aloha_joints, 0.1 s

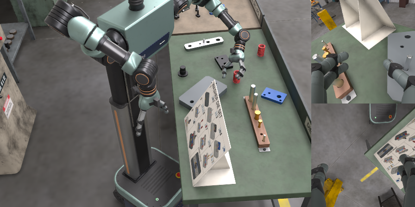R joints -7 147 123 -41 56 111, 396 -331 1361, 0 0 -100, 0 100 0, 126, tips 0 -75 146, 12 74 147, -12 74 147. L joints -35 68 92 143 -59 -49, 345 360 1074, 28 -84 -47, -93 -11 -34, 64, tips 0 46 146, 12 -34 147, -12 -35 147. Torso joints 940. Base. Camera 1060 -987 2358, -50 51 -70, 76 64 -7
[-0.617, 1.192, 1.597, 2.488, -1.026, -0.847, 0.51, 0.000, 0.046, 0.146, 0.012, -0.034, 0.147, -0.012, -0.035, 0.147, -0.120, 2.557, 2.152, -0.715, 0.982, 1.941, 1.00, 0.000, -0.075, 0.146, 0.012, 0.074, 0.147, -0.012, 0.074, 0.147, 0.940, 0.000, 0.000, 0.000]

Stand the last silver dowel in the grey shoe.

[-0.617, 1.190, 1.596, 2.489, -1.027, -0.846, 0.37, 0.000, 0.037, 0.146, 0.012, -0.022, 0.147, -0.012, -0.023, 0.147, -0.122, 2.557, 2.150, -0.714, 0.981, 1.940, 1.00, 0.000, -0.075, 0.146, 0.012, 0.074, 0.147, -0.012, 0.074, 0.147, 0.940, 0.000, 0.000, 0.000]
